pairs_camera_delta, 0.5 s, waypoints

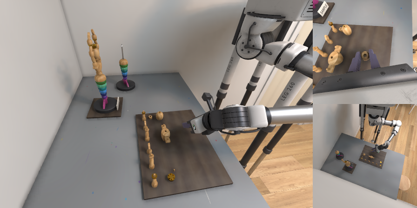R 134 82 622, -40 19 90, 85 -29 44, 25. Base. Camera 495, 3 -80 -60

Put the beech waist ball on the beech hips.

position x=-143 y=-126 z=+25 rotation rx=+1.0 ry=-8.9 rz=-6.7 grip=-7 | base forward=+0 left=+0 turn_left=+0.0
